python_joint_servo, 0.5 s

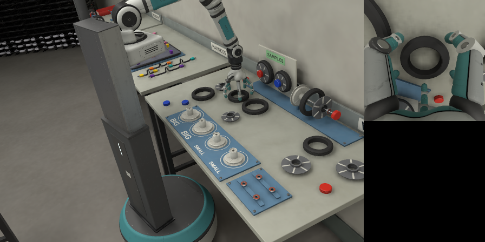R joints 18 74 87 0 19 -68, 553 -160 39, 0 0 -100, 63 77 0, 134, tips 0 -75 147, 72 -23 146, 44 61 146, -45 61 146, -71 -23 147. Torso joints 932. Base. Camera -636 -1384 957, 46 72 -53, 77 -61 -17
arm.servo_j([0.314, 1.286, 1.525, -0.006, 0.331, -1.193])
arm.gripper.move(0.134)
arm.move_thumb(0.000, -0.075, 0.147)
arm.move_index(0.072, -0.023, 0.146)
arm.move_middle(0.044, 0.061, 0.146)
arm.move_ring(-0.045, 0.061, 0.146)
arm.move_little(-0.071, -0.023, 0.147)
torso.move(0.932)
base.move(0.000, 0.000, 0.000)

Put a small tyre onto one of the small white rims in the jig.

arm.servo_j([0.315, 1.333, 1.488, -0.006, 0.321, -1.194])
arm.gripper.move(0.110)
arm.move_thumb(0.000, -0.062, 0.147)
arm.move_index(0.061, -0.020, 0.146)
arm.move_middle(0.038, 0.052, 0.146)
arm.move_ring(-0.038, 0.052, 0.146)
arm.move_little(-0.059, -0.019, 0.147)
